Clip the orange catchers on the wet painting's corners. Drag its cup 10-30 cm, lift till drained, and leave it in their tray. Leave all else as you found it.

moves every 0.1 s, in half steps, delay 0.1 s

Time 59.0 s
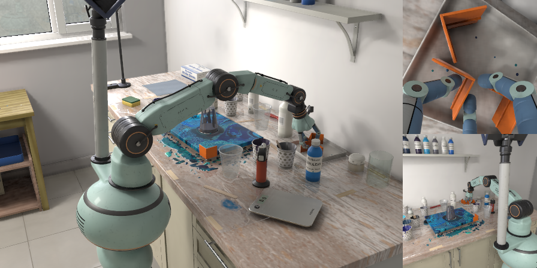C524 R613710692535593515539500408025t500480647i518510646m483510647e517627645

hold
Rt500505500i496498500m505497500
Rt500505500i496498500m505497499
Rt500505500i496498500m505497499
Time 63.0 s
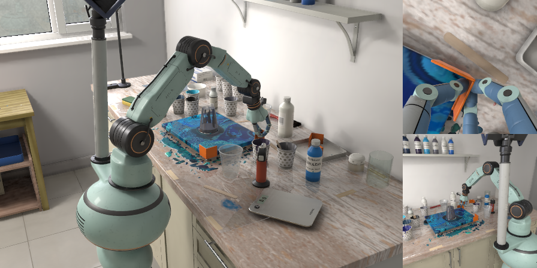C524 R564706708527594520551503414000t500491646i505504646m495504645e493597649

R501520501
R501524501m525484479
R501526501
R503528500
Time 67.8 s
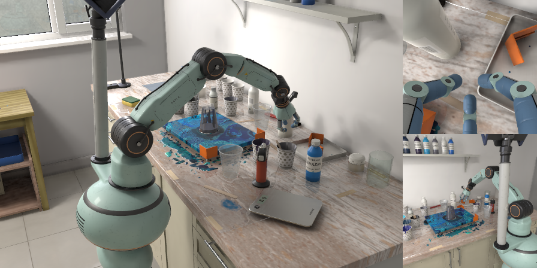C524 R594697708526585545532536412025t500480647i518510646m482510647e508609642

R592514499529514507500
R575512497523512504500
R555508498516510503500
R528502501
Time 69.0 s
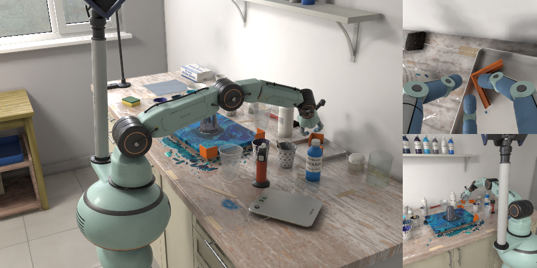C524 R617703709526575560520557420025t500480647i518510646m482510647e523638639

R503536508
R502524504
R500512503
hold
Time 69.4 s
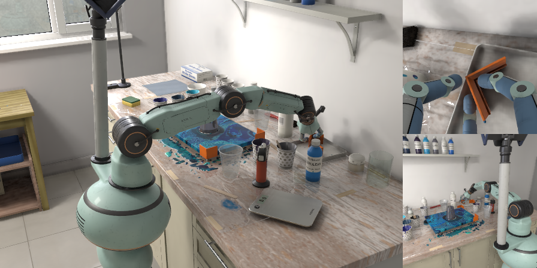C524 R618710710526576560520557420025t500480647i518510646m482510647e523643640

hold
hold
Rt500505500i496498500m504497500
hold
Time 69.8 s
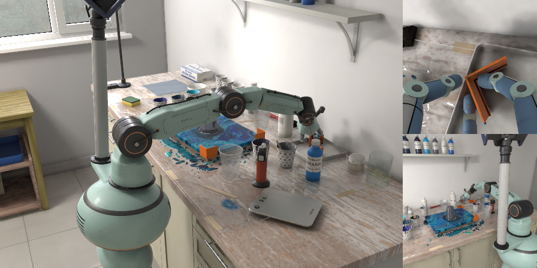C524 R618710711526575560520557420025t500480647i518510646m483510647e523643640

Rt500505500m505497500
Rt500505500i496498500m505497500
Rt500505500i496498500m505497500
Rt500505500i496498500m505497500
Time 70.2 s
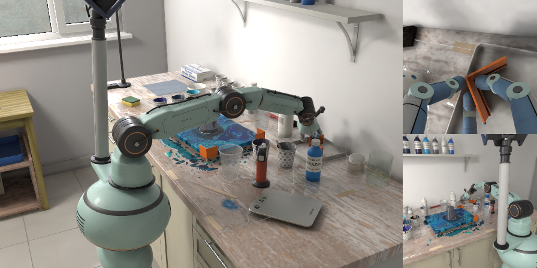C524 R618710711526575560520557420012t500487647i513508646m488507647e523643640

Rt500505500i496498500m505497500
Rt500505500i496498500m505497500
Rt500506500i500499500m505497500
Rt500508496i490494494m511494493
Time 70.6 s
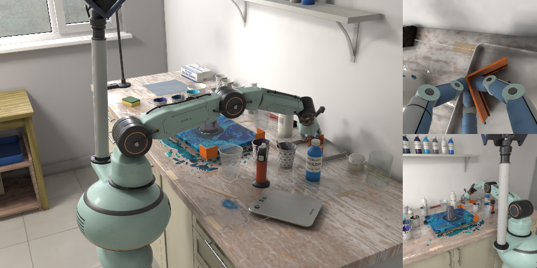C524 R618710711526575560520557420003t500492647i511506647m492504648e523643640

Rt500516489i479488485m521488483
Rt500522483i472484477m528484474
R500486500t500521485i473485479m527485476
R497460500t500521486i473485479m527484477
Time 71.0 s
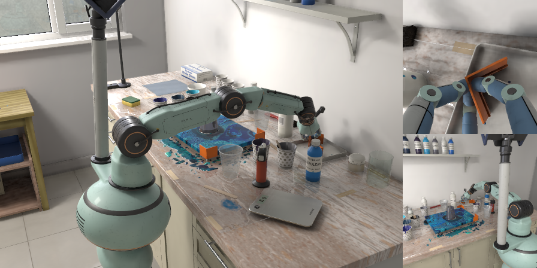C524 R618710711526575560520557420000t500494646i509505645m495503646e523643640

R479436505500498500500
R447430514500496500500
R423428520500492500500
R411432522500488500500
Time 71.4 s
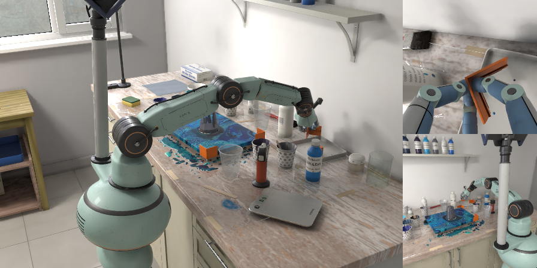C524 R613699712526575561521557421000t500494645i509505645m495503646e520629640

R411440522500486500500
R409446523499486501500
R405448525499484501500
R404452526499484501500
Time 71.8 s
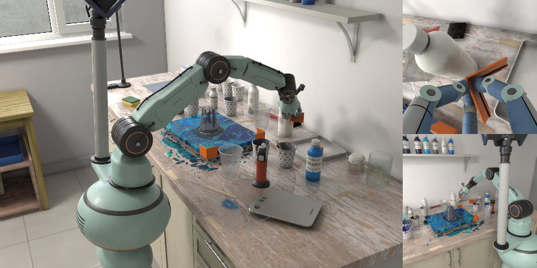C524 R590684717520575563529557423000t500494645i509505645m495503646e505603640

R402458525500486503500
R402462525500486503500
R404466526500484500500
R401470527500484500500
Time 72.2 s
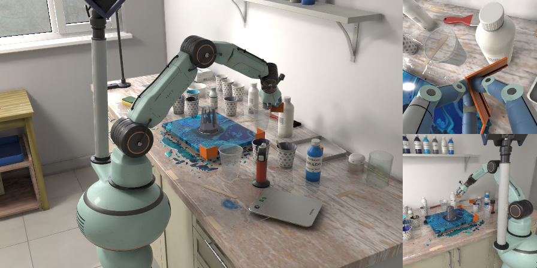C524 R568675723513575565537557427000t500494645i509505645m495503646e492591639

R400472528499486501500
R398474527499486501500
R398480527500484503500
R397482528501484501500
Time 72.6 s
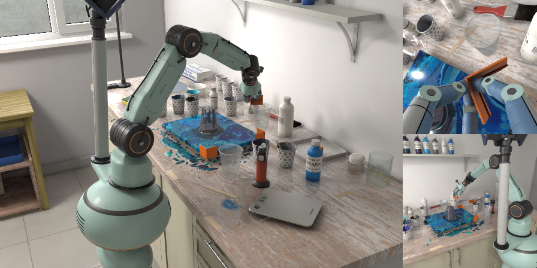C524 R546669729506575566545557431000t500494645i509505645m495503646e481583638

R397484528500486500500
R395486527499486501500
R395490527499484501500
R397494525500484500500
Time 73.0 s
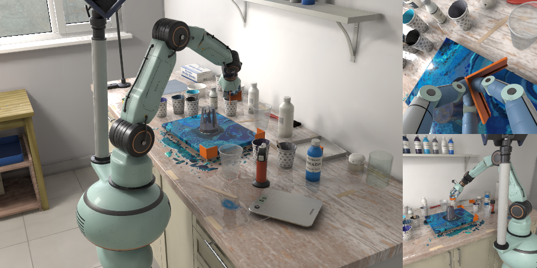C524 R522666734498575566552557436000t500494645i509505645m495503646e471577637

R397498528501486501500
R394502528500484503500
R395506527499484501500
R398508527500484500500
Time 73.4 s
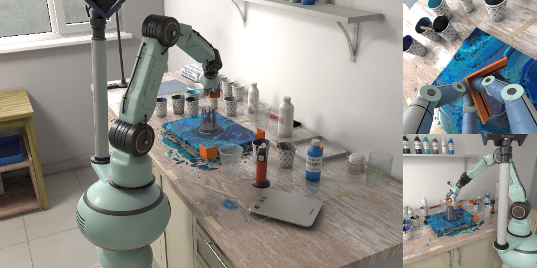C524 R499666740491575565559557443000t500494645i509505645m495503646e463575637

R395516527500482500500
R398522527500482500500
R401526527501482501500
R402534525500482503500
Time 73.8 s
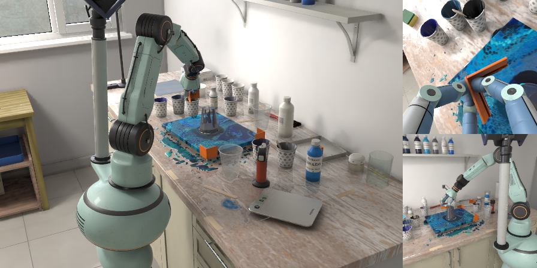C524 R476669746483575563566556451000t500494645i509505645m495503646e459575640

R408544525499480501500
R411554525500478500500
R422568521501476501500
R436582518501476501500
